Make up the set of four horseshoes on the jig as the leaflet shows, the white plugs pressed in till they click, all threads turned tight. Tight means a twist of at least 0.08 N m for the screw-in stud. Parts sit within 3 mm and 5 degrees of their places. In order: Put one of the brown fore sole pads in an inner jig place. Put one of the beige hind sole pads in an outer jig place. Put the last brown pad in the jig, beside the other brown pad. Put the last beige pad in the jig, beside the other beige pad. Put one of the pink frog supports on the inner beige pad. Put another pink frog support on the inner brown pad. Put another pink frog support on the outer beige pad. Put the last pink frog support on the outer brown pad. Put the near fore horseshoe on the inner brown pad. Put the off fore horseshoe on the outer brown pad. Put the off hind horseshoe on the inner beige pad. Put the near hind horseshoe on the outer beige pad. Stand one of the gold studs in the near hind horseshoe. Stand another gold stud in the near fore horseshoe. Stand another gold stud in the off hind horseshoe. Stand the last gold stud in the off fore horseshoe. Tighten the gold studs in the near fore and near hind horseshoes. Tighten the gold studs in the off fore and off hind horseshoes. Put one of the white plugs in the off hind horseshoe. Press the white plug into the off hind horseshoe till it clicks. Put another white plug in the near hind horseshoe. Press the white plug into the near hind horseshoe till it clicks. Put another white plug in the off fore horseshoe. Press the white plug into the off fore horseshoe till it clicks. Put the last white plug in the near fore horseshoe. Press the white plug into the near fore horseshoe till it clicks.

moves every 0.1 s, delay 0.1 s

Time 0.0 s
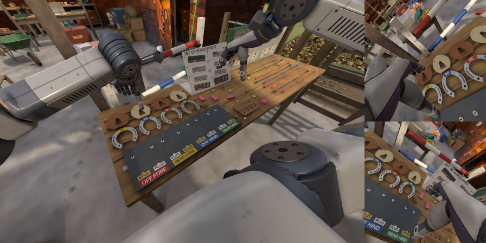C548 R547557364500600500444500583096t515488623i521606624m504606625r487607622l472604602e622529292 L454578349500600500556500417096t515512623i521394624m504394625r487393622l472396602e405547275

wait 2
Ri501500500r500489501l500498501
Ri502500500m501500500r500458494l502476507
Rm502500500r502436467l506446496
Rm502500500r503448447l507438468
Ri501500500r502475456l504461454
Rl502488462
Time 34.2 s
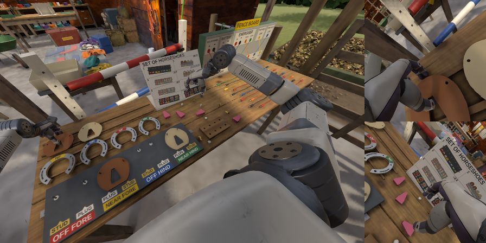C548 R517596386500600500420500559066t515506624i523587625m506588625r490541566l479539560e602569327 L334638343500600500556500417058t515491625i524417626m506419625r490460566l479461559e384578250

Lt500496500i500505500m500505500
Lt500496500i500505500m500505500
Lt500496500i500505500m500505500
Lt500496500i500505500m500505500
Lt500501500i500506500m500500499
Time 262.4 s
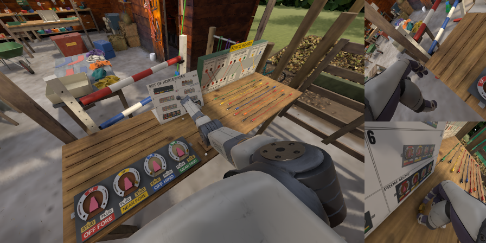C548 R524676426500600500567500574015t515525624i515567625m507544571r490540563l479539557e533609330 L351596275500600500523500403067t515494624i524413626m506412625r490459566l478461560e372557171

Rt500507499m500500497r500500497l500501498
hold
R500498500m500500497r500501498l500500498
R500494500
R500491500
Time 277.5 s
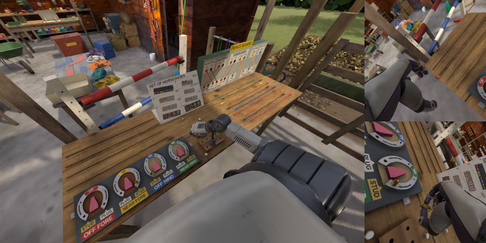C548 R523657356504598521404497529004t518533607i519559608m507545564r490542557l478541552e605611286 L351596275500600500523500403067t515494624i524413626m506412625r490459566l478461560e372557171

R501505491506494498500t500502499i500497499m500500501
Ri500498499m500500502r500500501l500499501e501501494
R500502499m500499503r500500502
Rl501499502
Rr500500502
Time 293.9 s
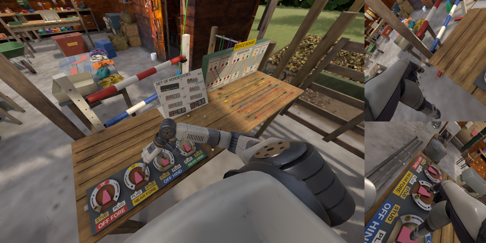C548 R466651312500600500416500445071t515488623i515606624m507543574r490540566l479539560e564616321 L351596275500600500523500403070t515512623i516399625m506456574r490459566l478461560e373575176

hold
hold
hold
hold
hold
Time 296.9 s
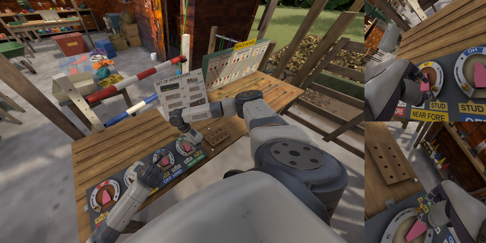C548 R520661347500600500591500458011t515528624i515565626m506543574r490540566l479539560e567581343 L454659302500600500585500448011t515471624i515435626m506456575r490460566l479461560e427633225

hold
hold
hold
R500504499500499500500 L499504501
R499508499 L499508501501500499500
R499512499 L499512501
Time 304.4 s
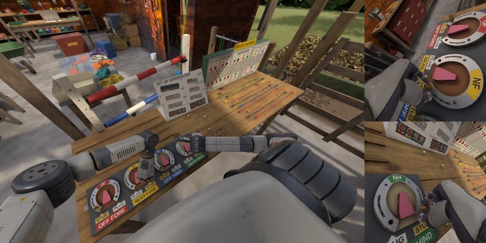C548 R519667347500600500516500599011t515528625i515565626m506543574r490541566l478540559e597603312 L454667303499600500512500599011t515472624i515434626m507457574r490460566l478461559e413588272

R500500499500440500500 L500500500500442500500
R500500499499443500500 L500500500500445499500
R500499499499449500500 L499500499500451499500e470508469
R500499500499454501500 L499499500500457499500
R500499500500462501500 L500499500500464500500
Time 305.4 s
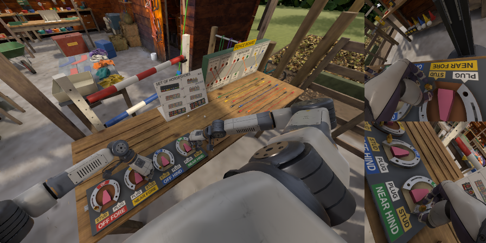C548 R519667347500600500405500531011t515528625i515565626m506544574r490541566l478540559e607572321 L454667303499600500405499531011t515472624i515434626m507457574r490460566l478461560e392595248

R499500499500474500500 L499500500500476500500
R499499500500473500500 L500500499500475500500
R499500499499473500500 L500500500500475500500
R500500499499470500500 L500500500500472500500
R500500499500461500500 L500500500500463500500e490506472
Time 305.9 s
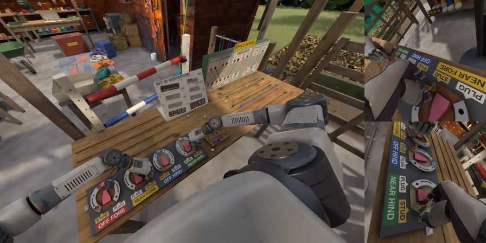C548 R519667347501600500401501485011t515528625i515565626m506544574r490541566l478540559e603574325 L454667303500600499401500487011t515472624i515434626m507457574r490460566l478461560e385596238

R499499500500452501500 L501500499500454500500e498525459
R499499500500447501500 L501500499501449500500e511542450
R500500500500446500500 L500500500501447500500
R501500500500444499500e462515521 L499500500500445500500e528544460
R501501500500441499500 L499500501500443500500
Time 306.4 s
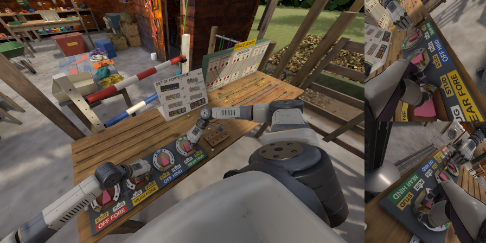C548 R519667347499600500436500423011t515528625i515565626m506544574r490541566l478540559e593581330 L455667303500600499432500427011t515472624i515434626m507457574r490460566l478461560e388608222

R500501501500439499500 L500501501500441500500
R500501501501439499500e460507517 L500500501500440501500
R500501501501439499500e462501516 L500500500500439501500
R501500501501439499500t500502500i500498500 L500500500500439501500t500499500i500503500
R501501500501438499500t500506500i501494500 L500501499499440501500t500495500i500507500e569527513
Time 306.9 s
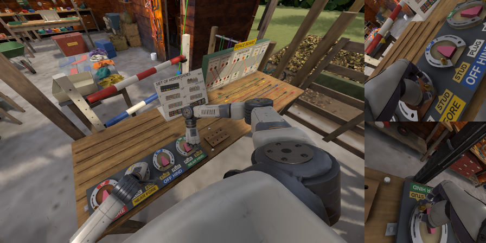C548 R519667347499600500529500404011t515528625i515565626m506544574r490541566l478540559e575586339 L454667303501600500521500402011t515472624i515434626m507457574r490460566l478461560e410628211

R500501500501438499500 L501501499499440501500
R500501500501452499500t499505500i500494500 L501500499499454501500t500495500i501507500
R500500501500475499500t500501499i500497499 L502500499499475501500t501498499i501504499
Rt500506498i501492497m500500499r500500499 L501501499t501494498i501509497m500500499r500500499l501500499
R499500500500499500500t501512496i502488496m500500497r500500497l501500498 Lt502489496i502514495m500500497r500500497l501500497
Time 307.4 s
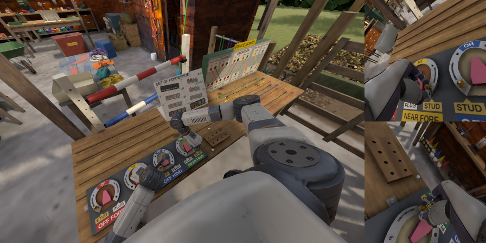C548 R520667347500600500590500457005t515532625i516560626m506544574r490541566l478540559e566585342 L454667303501600501585500447005t514468625i516440627m507457574r490460566l478461560e436637217

Rt501516495i502486495 L501501499499500500500t502486495i503515494
Rm500500497r500500497l501500497 Lm500500497r500500497
Ri502486495m500500497r500500497 Lt501487496i502515494m500500497r500500497l501500498
R500500500500509500500t502514496m500500497l500500498e500498501 L501500500500508500500m500500497l501499498
R500500500500530500500m500500497r500500497l500500498 L501500500500528500500m500500497r500500497l500500498e466494490
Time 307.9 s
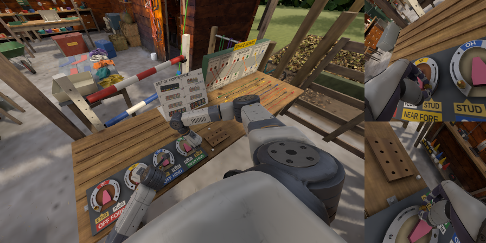C548 R520667347500600500591500458002t515534624i516559625m506544571r490540562l479540556e566585342 L454667303500600500586500448002t515466623i517441625m507457570r490460562l479461556e437637217

R500500500500549500500m500500497l500500498 L500500500500548500500m500500497r500500497l500500498
R500500500500559500500 L500500500500557500500
R500500500500561500500m500500497r500501497l500501498 L500500499500560499500t503487496m500500497r500499497l500499498e433473488
R500500500500561500500 L500500499500560499500
R500499501500561501500e536493487 L500500499500560499500
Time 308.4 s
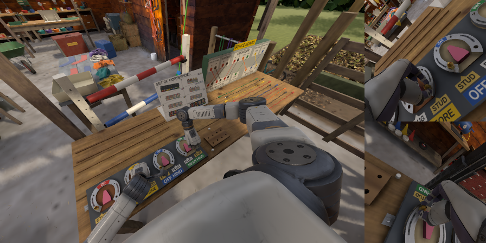C548 R520667347501600500538500408002t515534624i516559625m506544567r490540559l479540554e573586340 L454667303500600500531500405003t514466624i516441625m507456566r490460558l479460553e415630212

R501499501500562501500m500500497r499501498l500501498 L500500499500560499500m500499498r499499499l500499499
R501499501501560501500 L500500499500559499500
R500499501500557500500 L499500500500556499500
R500499500500555500500 L499500500500553499500t504487496r500498499l500499499
R500499500500554501500e533480482 L499500500500552499500
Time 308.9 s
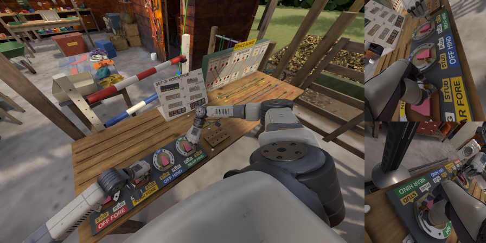C548 R520667347501600500443500418002t516534624i516559625m506545563r490542556l478542551e591582332 L455667303499600500439499421003t514466624i516441625m507455563r490458557l478459552e389610220

R500499500501552501500 L500500500500551499500
R500499500501545501500 L500499500500544499500
R500500500501536500500 L500499500500535499500e507492528
R500500500500529500500 L500499500500528500500
R499500500500526500500 L500499500500526500500
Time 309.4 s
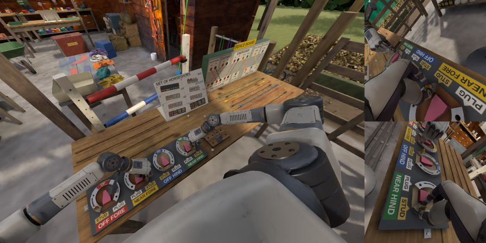C548 R520667347501600500401501484002t516534624i516559625m506544563r490542556l478542551e603573325 L454667303500600500401500485003t516467624i516441625m507455563r490457556l478458551e387600236

R500499500500525501500 L501500500500525500500
R499499500500524501500 L501500500500524500500
R500499499500524500500 L500499500500523500500
R499500500500524500500e506507491 L500499500500522500500
R500500500500524500500 L500500500500522500500
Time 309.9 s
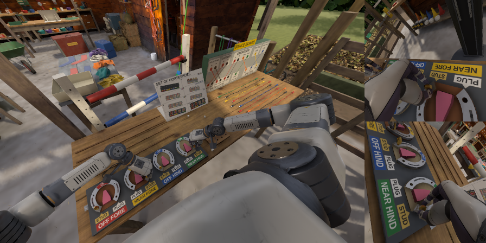C548 R520667347500600499403500524002t516534624i516559625m506544563r490542556l478542551e606570322 L454667302500600500403500526003t516467624i516442625m507455563r490457556l478458551e392599245

R500500500500524500500e506514488 L500500500500522501500
R500499500500528500500 L500500500500527501500
R500499501501536500500 L500500500500534501500t500486496i502514495
R500499501501542500500 L500500501500540500500e523490531
R500499501501549500500 L501500501500547500500
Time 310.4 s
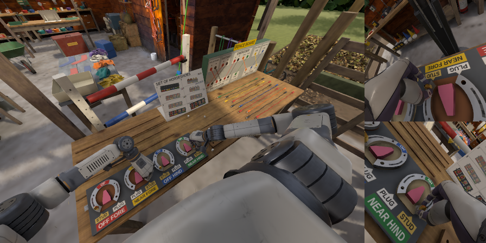C548 R520667347500600499424501564002t516534624i516559625m506544563r490542556l478542551e609577317 L454667302500600500424500565003t516467624i516442625m507455563r490457556l478458551e399597255

R500499501500556500500t500512496i502488496r500501500 L501500500500553500500t501488497i502512496e529482535
R500499501500560500500t500505499i501495499 L501500500500557501500t501495499i501505499
R500499500501560500500t500499500i500501500r500499500 L500500500500558501500t500501500i500499500
R500500499501543499500t500497500i499503500r500499500 L500500500499541501500t500503500i500497500
R499500499500521499500t500496500i499505500 L500500500499520500500t499504499i499496499
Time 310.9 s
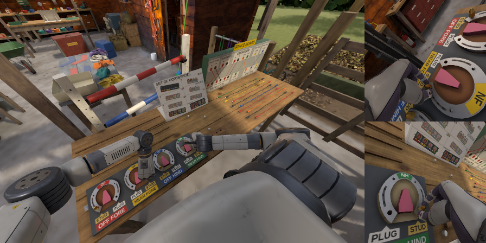C548 R520667347499600500512500599005t515532625i516560626m506544563r490542556l478542551e597605309 L454667303500600501509499600005t516468624i516440626m507455563r490457556l478458551e413590271

Rt500496500i499505500m500500503r500500503l500500502
Rm500499504r500499504l500499503 Lt500502500m500500501
Rt500499500m500499508r500499507l501498506 Li500498500m500502504r500501502l500500503
R500500500500492500500 L501500500500492501500t500500501m500501507r500502506l501502505
R500500500500471500500i500499500r500499503l500500503 L500500499500472500500m500501505r500502504l501503506e489504492
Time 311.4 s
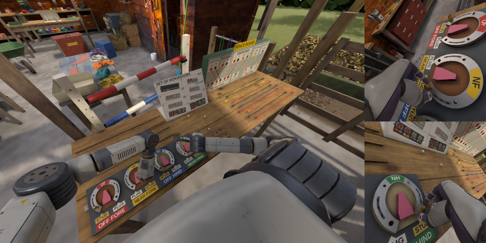C548 R520667347500600500522500598011t515528625i515566626m506543567r490540560l478540554e596606309 L454667303500600500518500598011t516472624i515436625m507456564r490457556l478458551e414590271

R500500500500451500500m500500502r500500502l500500502 L500500499500452500500r500502506l500501503
R500500499500440500500m500500502r500500502l500500502 L499500500500442500500m499500502r500501505l500500502
R500500499500440500500m500500502 L500500500500443500500l500500502e469511470
R500500499500445500500m500500502r500500502 L499500500500449500500t500501500m500500502
R500499500499452500500m500500502 L499500500500454500500m500500502r500500501
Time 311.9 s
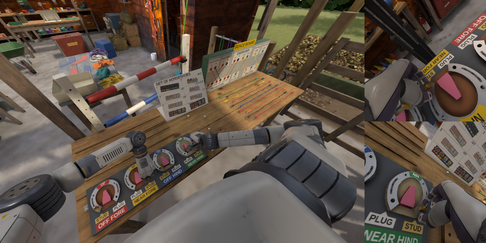C548 R519667347501600500444500583011t515528625i515565626m507543572r490540565l478540559e608582315 L454667303499600500442500582010t515471625i515435625m506457570r490460565l478460558e402594260

R500499500499459501500 L500500500501461499500m500500502r500500501l501500501
R500499501500467501500 L500500500501468499500m500500502
R500499501500474501500 L500500500500475499500m500500502e485502481
R500500500500476501500 L500500500500477500500m500499502l500501501
R501500501500476500500 L500500500500478500500
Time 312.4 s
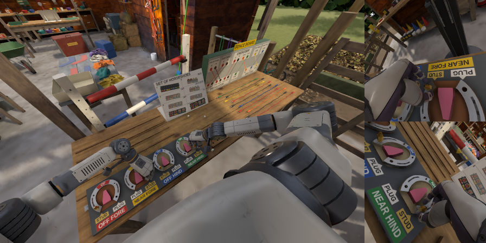C548 R519667347501600500407501538011t515528625i515565626m507543574r490540566l478540559e608573320 L454667303500600499407500538011t515472625i515435625m506457573r490460566l479460559e393597249

R501500501500476500500 L500500500500477500500
R500499500500475500500 L500500499500476500500
R499500499500473500500e492502508 L500500499500475500500
R499500499500472500500 L500500500501474500500
R499500500499471500500 L500500500501473500500
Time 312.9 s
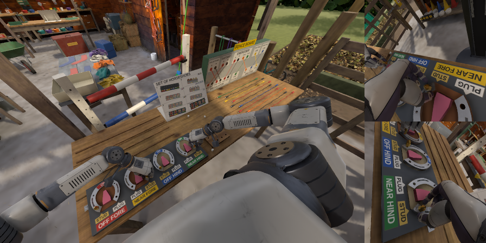C548 R520667347501600500400501502011t515528625i515565626m507543574r490540566l478540559e605572323 L454667303500600499400500503012t515472625i515435625m506457574r490460566l478461560e389598241

R499500500499464500500 L500500500500466500500
R499500500500454500500 L501500500500456500500e496518463
R499499500500446501500 L501500499500449499500e510539450
R500500499500444500500 L500500499500446499500e521547449
R500500499500443500500 L498500499500445500500
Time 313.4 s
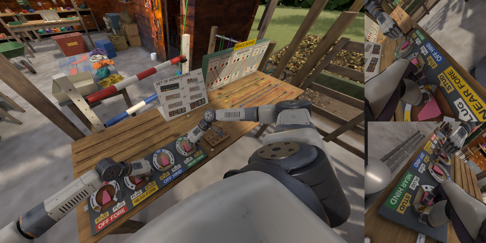C548 R519667347500600500420500440011t515528625i515565626m507543574r490540566l478540559e597579328 L455667302500600499417500444012t515472625i515435625m506457574r490460566l478461560e386605226

R501501500500441499500 L499500501500442501500
R500501501500439499500e457512520 L500500501500441501500
R500501501500438499500 L500500501500440501500
R500500500501438499500e461501518 L500501500500440501500
R501500500501439499500 L500501500500439501500
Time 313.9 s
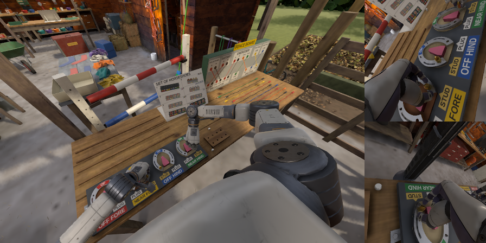C548 R519667347499600500506500400011t515528625i515565626m507543574r490540566l478540559e579587337 L454667303501600499497500400012t515472625i515435625m506457574r490460566l478461560e405625211

R501500501501438499500t500506500i501493500 L500501499500439501500t500494500i500503501
R501501501501438499500 L500500499499440501500
R500501501501448499500t500506500i501493500e485496506 L501500499499450501500i500504500e558511520
R499501500501471499500t500506499i500498499 L502500499499471501500t500499500i501507500
Rt500503499i501495499 L501501500i501507500
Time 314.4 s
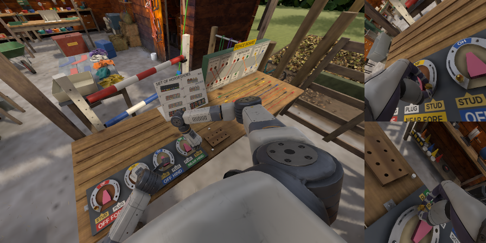C548 R520667347500600500587500450004t515533625i516561626m507543574r490540566l478540559e567586342 L454667303501600501580500441006t515468625i515437626m506456574r490460566l478461560e437637214

R499501500500499500500t501508497i502489496m500501499r500501498l501500499 Lt500497499i500503499
Rt501512496i503484495m500500497r500500497l501500497 Lt501492498i501507497m500500499r500500498l501500499
Rt501514496i503482494 Lt501486496i502510495m500500497r500500497l501500497
Rt501513496m500500497r500500497 Li502511496
Ri502484494m500500497r500500497l500500498 Lt500493498i501507498m500500497r500500497l501500497
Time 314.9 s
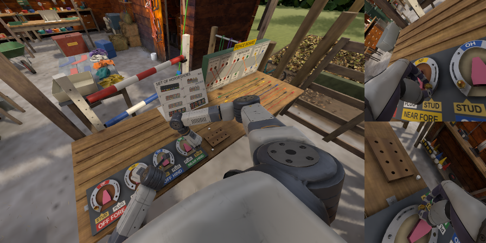C548 R520667347500600500591500458001t515535624i516559626m507543572r490540564l479540557e566586342 L454667303500600501586500448003t515466624i516440626m506456573r490460565l479461559e440637216

R500500501500510500500t501514495m500500497l500500498 L500500500500510500500t500495498m500500497r500500497l501500497
R500500501500531500500m500500497r500500497l500501498 L500500500500530500500m500500497
R500500500500551500500 L499500500500549500500t501495499m500500497r500500497l500499498e444489482
R500500500500560500500m500500497r500501497l500501498 L500500500500558500500m500500497r500499498
R500500501500562500500 L500500500500560500500t501493498i501508497m500500497r500499498l500499499
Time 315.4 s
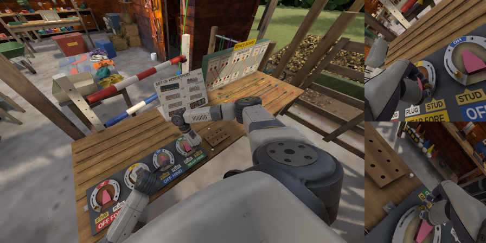C548 R519667347500600500563500423001t515534624i516559626m507544567r490540559l479541554e571587340 L454667303500600500556500417003t515466624i516440626m507456568r490460560l479461554e422634211

R500500501500561500500m500500497r500501498l500501498e531495489 L501500500500559499500t501491497i501509497m500500497r500499498l500499498e433467498
R501500501500561500500 L501500500500559499500t501490497i502511497m500500497
R501500500500561501500 L501500500500560499500t502489497i502512496r499499498
R501500500500560501500t503514495m500501498r500501499l500500499 L501500499500558499500t502490497i502511496m500499498l500499499
R501500500500559501500 L500500499499557499500t502495499i501506498
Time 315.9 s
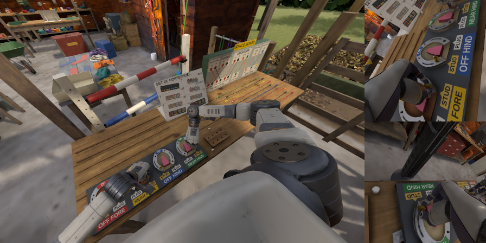C548 R519667347501600500477500403002t515534624i516559626m507544564r490541557l478542552e584585335 L455667303499600500470500405003t514465624i516440625m507456564r490459558l479459552e399620213

R501499500500557501500e538479481 L500500499499554499500t502494498r500499499
R501499500501556501500r499501499 L500500500499554499500m500500501r500499500e489473538
R501499499501554500500 L501500500500552499500t501493498i501508498
R501499499500545501500 L501499499500544499500t501492498i501510497r500499500
R500499499500535501500 L501499499500535499500t501490497i502511496m500500499r500499499
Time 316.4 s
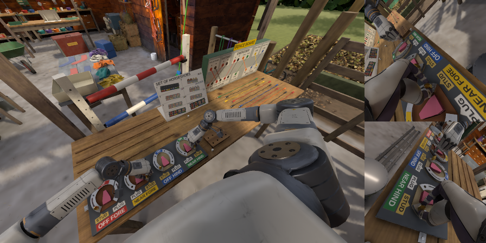C548 R519667348501600500407501462002t515534624i516558626m507545563r490542556l478542551e600576326 L454667303499600500406499465003t515466624i516440625m507455564r490458557l478458551e388604230

R500500499501528500500 L501500499500528499500t501494498i501506498
R500500498501526500500 L501500500500526500500m499500500
R500499499500526500500 L501499500500525500500m500500501r500500501l500500501
R500499499500525501500 L500499500499524500500m500500502
R500499499500525501500e507504491 L500499500499524500500
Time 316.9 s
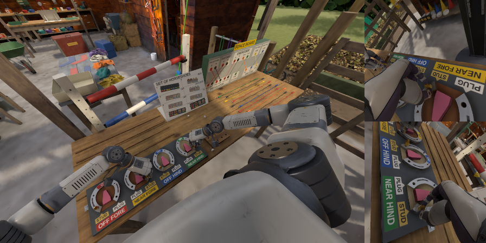C548 R520667348501600500401501512002t515534624i516558626m507545563r490542556l478542551e606571323 L454667303500600500401500514004t515466624i516440625m506455563r490457557l478458551e392603241

R500499499500524500500 L500500499500524500500
R499499500500524500500e507513488 L501499499500523500500
R499499500500527500500 L500499499500525500500
R500500500500534500500 L501500500500532500500e516490527
R500499501501541500500 L501500500500539501500r500501500
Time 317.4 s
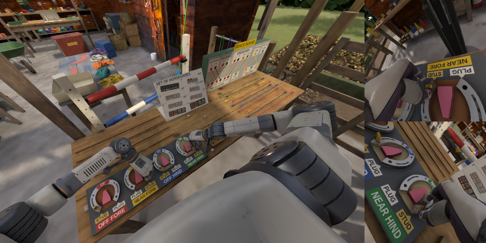C548 R519667347500600499414501551002t515534624i516558626m507545563r490542556l478542551e609575318 L454667303500600500415500552004t516467624i516440625m507455565r490457558l478458552e398601250

R500499501501548500500e497537484 L501500500500545501500
R500499501501554501500 L500500500500551501500t500492498i501507498
R500499501500559500500t501508498i501493498 L500499500500556500500t500496499i501503499
R499499501500562500500t500501500i500501500 L500499500500559500500t499500500i500501500r500499500
R499499500500550499500t500498500i500502500 L500499500500548500500t500502500i500498500e519487520
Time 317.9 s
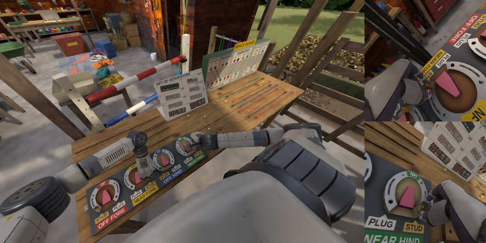C548 R519667347499600499477500597003t515533624i516558626m507545563r490542556l478542551e605594311 L454667303500600500475500597004t516466624i516440625m507455565r490458558l478458552e409595265

R499499499500528499500t501497500i500505500 L500500500500527501500t500504500i500497500
R499500500500509499500t501496500i499507500m500500502r500499502l500499501
Rt501496500m500497504r501497503l501497503 Lt500502500i500499500
Ri499503500m500499507r500498506l501498505 L499500500500500500500m500500502r500501502l500500501
Rt501500500m500500504r500499504 Lt499501500i499499500m500501505r500502504l501502503
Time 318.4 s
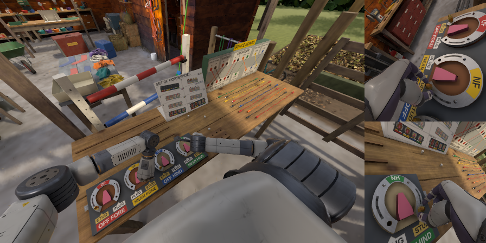C548 R520667348499600500522500598011t515528625i515565626m507544564r490541558l478540552e596608307 L454667303500600500518500598010t516470624i516437625m507455565r490457558l478458552e414592270

Rt500501500m500500503r500500503 Li499498500m500500504r500500504l500501502
R500500499500496500500m499500502r500500502l500500502 L500500500500496500500m500501506r500499504l501502504
R500500500500477500500i500499500r500500502e518475509 L501500500500478500500m500501504r500500503l501502503
R500500500500456500500m500500502r500500502l500500502 L500500500500457500500m500501504
R500500500500442500500m500500502r500500502 L500501500500444500500l500500502
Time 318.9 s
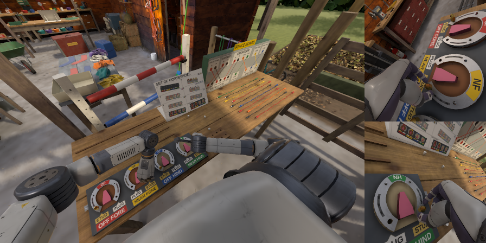C548 R519667348500600500504500600011t515528625i515566626m506543570r490540563l478539557e602600310 L454667303499600500501500600011t515471624i515434625m507457572r490458564l479461557e411594267

R499499499500440500500m500500502r500500502l501500502 L499500500500442500500r500501501e472512470
R500499499500444500500m500500502r500500502 L500500500500447499500
R500499499499451501500m500500502 L500499500500453499500r500501501l500500501
R501500500499456501500m500501502 L500500500500459499500r500501501
R500499501500464501500 L500500500500466500500
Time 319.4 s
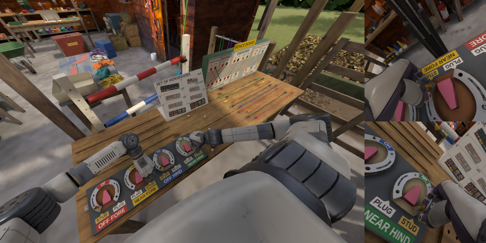C548 R519667347501600499424501565011t515528625i515566626m506543573r490540566l479539559e609578317 L454667303500600499424500565011t515471624i515434625m507457574r490460565l479461559e399600253

R500499501500471501500e495482513 L500500500500473500500e484504478
R500499500500476501500 L500500500501476500500
R501499501500476500500e493487513 L500500500501477500500
R501500501500476500500 L500500499500477500500
R500500501500475500500 L500500500500476499500
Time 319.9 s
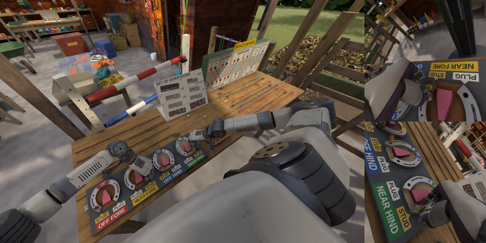C548 R520667347500600500404501528011t515528625i515565626m506543574r490540566l479539559e607572321 L454667303499600500404499529011t515471624i515434625m507457574r490460566l479461559e394602245

R499500500500474500500 L500500500500475500500
R499500499500473500500 L500500500500475500500
R499499499500473500500 L500500500501475500500e490500481
R499500499499466500500 L500501500500468500500
R500500500499456500500 L500500499500458500500e496513465
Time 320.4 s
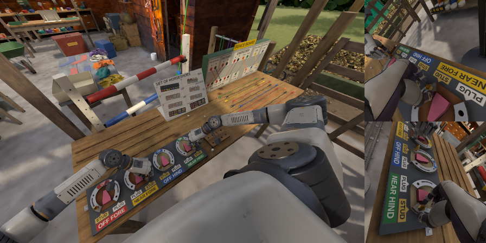C548 R519667347501600500401501485011t515528625i515565626m506543574r490540566l479539559e603573324 L454667303500600500401500487011t515471624i515434625m507457574r490460566l479461559e389603235

R499500500500446501500e471519518 L501500499500449500500e510532452
R499499500500442501500 L500500499501444500500e521539451
R500499500500441500500 L500500500501443500500
R501500500500440499500 L499500501501442500500
R501501500501439499500 L500500501500441500500
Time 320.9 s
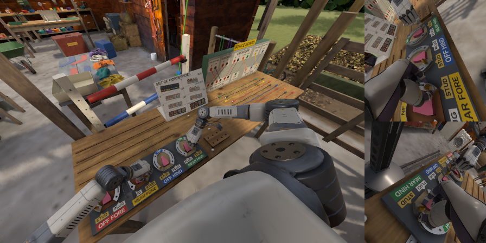C548 R519667347499600500446499416011t515528625i515565626m506543574r490540566l479539559e590582332 L454667303500600499441500419011t515471624i515434625m507457574r490460566l479461559e394616216

R500501500501438499500e459509518 L500500501500440500500
R500501500501439499500 L500500500500440501500
R500500501501439499500 L500500500500439501500
R501501501501439499500t500505500i501494500 L500500499499439501500t500496500i500505500e568523512
R501501501501438499500 L501501499499439501500
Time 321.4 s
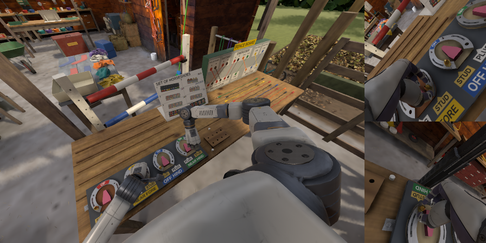C548 R519667347499600500542500409011t515528625i515565626m506543574r490540566l479539559e573586340 L454667303501600501534500406011t515471624i515434625m507457574r490460566l479461559e422634208

R500501501501447499500t500505500i501494500 L501500500499449501500t500496500i501505500e555508523
R499501500501467499500t500505500i500494500 L502501500499469501500t500501500i501505500
Rt500505500i500498500 L500500499499487501500t500499499i500503499
Rt500504499i500494498 L500501499t501494498i501508497m499500499r500499499l500499499
Rt501509497i502489496m500500497r500501498l500500498 Lt501488497i502512496m500500497r500500497l501500497
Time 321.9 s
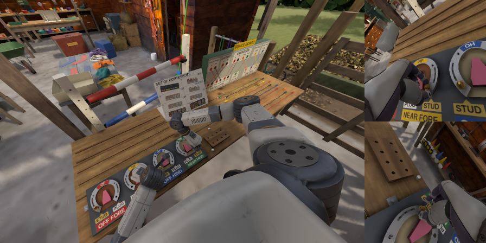C548 R519667347500600500591500458003t515533625i516560627m506544574r490540566l479539559e566586342 L454667303500600501586500449005t515468624i516440626m507457574r490460566l479461559e443638215

Rt501514495i503483494r500500497 Lt501487496i502513495l501499497
R500500500i503484494m500500497l501500497 Lm500500497r500500497
R500500500500508500500t501515495i503483494m500500497r500500497 L501500500500509500500m500500497r500500497l501499498
R500500500500529500500m500500497r500500497l501501498e505500499 L500500500500529500500i502513496m500500497l500500498
R500500500500549500500m500500497l500500498 L500500500500548500500m500500497r500500497l500500498
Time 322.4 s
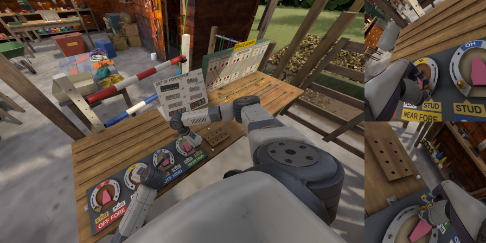C548 R519667347500600500590500456001t516534624i516559626m506544571r490540563l479539556e566586342 L454667303500600500584500446002t515466623i516441625m506457570r490460562l479460556e442638215

R500500501500559500500m500500497r500500497l500500498 L500500500500557500500e432484483
R500500501500561500500 L500500500500559500500t501488497m500500497r500499497l500499498
R500500501500561501500i501484494m500500497r500501497l500501498 L500500499500560500500
R501500501500562501500e537493486 L500500499500560499500
R501500501500562501500t503515495m500500497r500501498l500501498 L500500499500560499500m500499498r499499498l500499498
